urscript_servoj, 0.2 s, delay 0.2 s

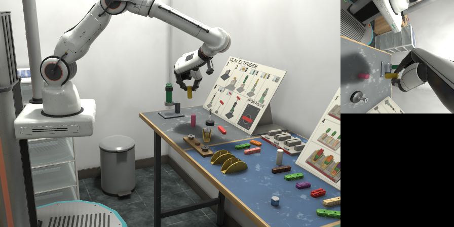R joints 12 36 80 -7 123 133, 606 38 172, 24 51 -83, -91 42 0, 5, tips 22 48 176, 23 83 178, 9 64 89, -15 60 80, -31 60 72. Torso joints 466. Base. Camera 278 -1434 549, 15 94 -32, 99 -16 1
servoj([0.2159, 0.6216, 1.3906, -0.1265, 2.1491, 2.3174])
rq_move(246)
set_thumb([0.022, 0.048, 0.176])
set_index([0.023, 0.083, 0.178])
set_middle([0.009, 0.064, 0.089])
set_ring([-0.015, 0.060, 0.080])
set_little([-0.031, 0.060, 0.072])
set_torso([0.466])
set_base([0.000, 0.000, 0.0000])

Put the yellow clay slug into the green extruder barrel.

servoj([0.0905, 0.5067, 1.4521, -0.1708, 2.2322, 2.3010])
rq_move(255)
set_thumb([0.024, 0.057, 0.174])
set_index([0.024, 0.075, 0.176])
set_base([0.000, 0.000, -0.0003])
